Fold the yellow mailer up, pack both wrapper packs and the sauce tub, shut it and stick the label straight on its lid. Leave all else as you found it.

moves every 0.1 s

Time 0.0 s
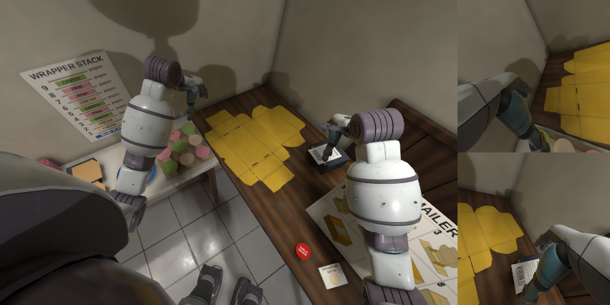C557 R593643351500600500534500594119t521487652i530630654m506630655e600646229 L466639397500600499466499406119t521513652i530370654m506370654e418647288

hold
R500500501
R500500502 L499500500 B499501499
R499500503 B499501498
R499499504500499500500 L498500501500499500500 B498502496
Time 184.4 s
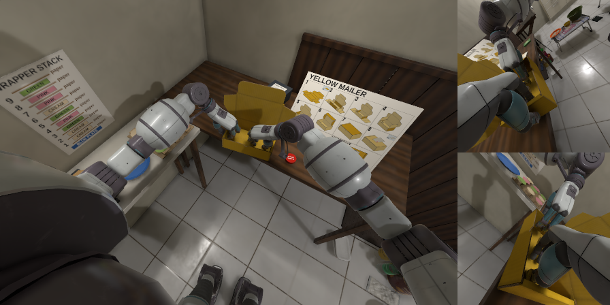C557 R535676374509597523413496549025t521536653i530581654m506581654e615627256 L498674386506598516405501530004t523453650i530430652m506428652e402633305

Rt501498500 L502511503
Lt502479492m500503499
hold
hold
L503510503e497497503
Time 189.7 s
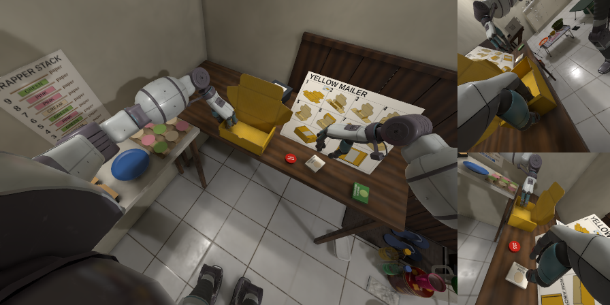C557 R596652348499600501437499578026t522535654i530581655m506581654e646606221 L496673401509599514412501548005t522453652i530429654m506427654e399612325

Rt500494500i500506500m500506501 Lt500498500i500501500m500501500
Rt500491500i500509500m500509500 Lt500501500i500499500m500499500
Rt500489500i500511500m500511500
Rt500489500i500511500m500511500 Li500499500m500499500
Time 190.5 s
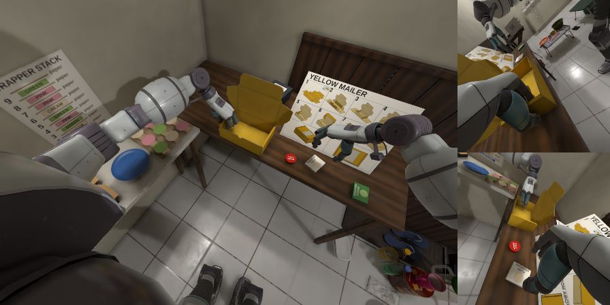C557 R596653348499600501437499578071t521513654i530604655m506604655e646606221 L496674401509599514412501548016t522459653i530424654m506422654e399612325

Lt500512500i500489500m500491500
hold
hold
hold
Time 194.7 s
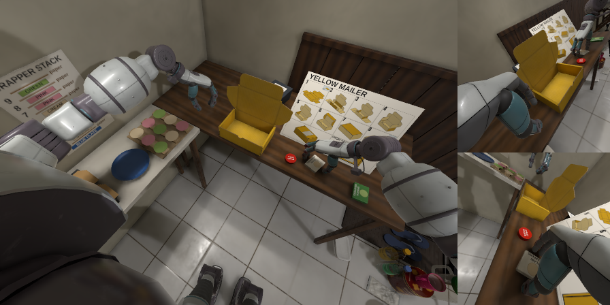C557 R595677348499600501434498575079t521508654i530608655m506608655e640615221 L474645404508598484412500453038t522471653i530413654m506413654e374600316

hold
R500501500i500499500m500498500
R500502500t500504500i500496500m500495500
R500502500t500507500i500492500m500491500
Rt500510500i500490500m500490500
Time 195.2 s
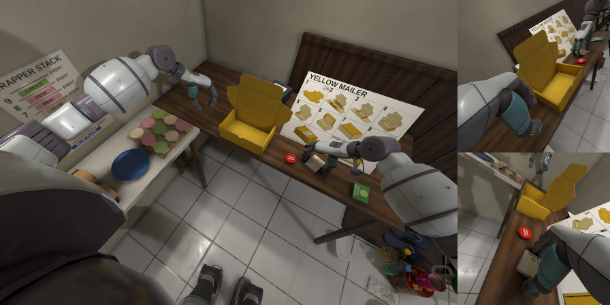C557 R595677348499600501434498575071t521511654i530604655m506603655e640615220 L474645403508598484412500453038t522471653i530413654m506413654e374600316

Rt500510500i500489500m500489500
R500499500t500509500i500489500m500489500
R500493500t500509500i500489500m500489500
R500483500t500500499i500499499m500500499
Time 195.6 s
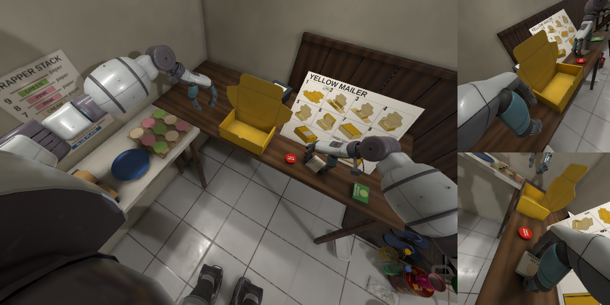C557 R595677348499600501434499575054t521518654i530592655m506592656e640615220 L474645403508598484412500453038t522471653i530413654m506413654e374600316

R500469501t500506499i500498499m500500499
R500458500t501512498i500496499m500500498
R500449500m500497499
R500449500t501513499i500491499m500494499
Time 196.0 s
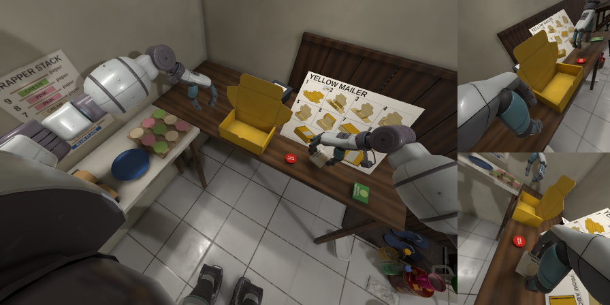C557 R595661348500600502434498576054t522519653i530594655m506593654e644610221 L474645403508598484412500453038t522471653i530413654m506413654e374600316

R499466500
R500486500
hold
hold
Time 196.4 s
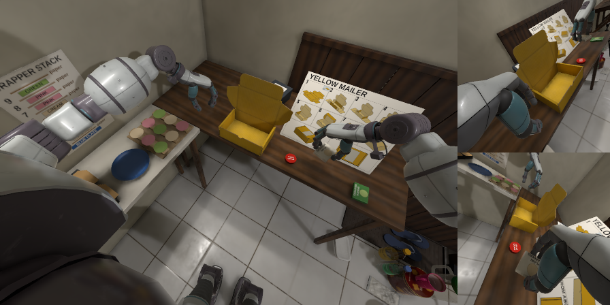C557 R595652348499600502434498575053t521519653i530592655m506592655e646607222 L474645403508598484412500453038t522471653i530413654m506413654e374600316

hold
R477500501500498500500
R454500502500495500500
R439500506500493500500
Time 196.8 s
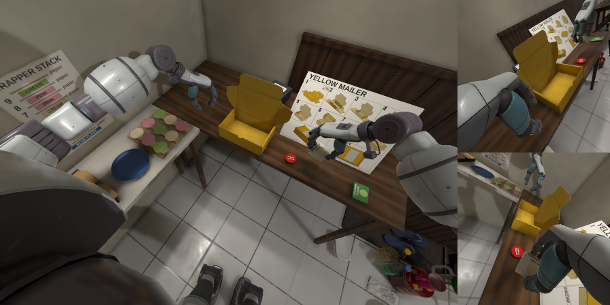C557 R586653349499600501432498573053t521519653i530592655m506592655e643609225 L474645404508598484412500453038t522471653i530413654m506413654e374600316

R441499510500493500500
R443499517500493500500
R446500522500492500500 L500500500
R448499527500492501500
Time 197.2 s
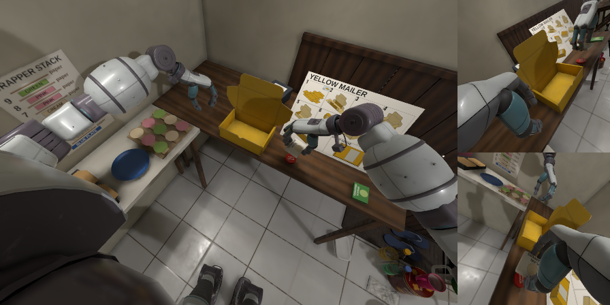C557 R564652355499600501425499566053t521519653i530592655m506592655e635615239 L474645403508598484412500453038t522471653i530413654m506413654e374600316

R449500529500491501500
R448499530500491500500
R449499530500491500500
R449499530500493500500
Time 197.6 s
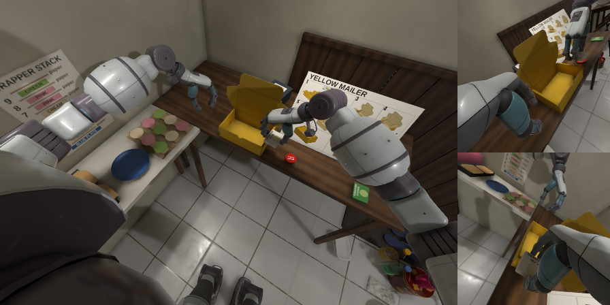C557 R543652367499600500417499556053t521519653i530592655m506592655e622618258 L474645403508598484412499453038t522471653i530413654m506413654e374600316

R451501530
R452503533501498500500
R455508535
R460514538
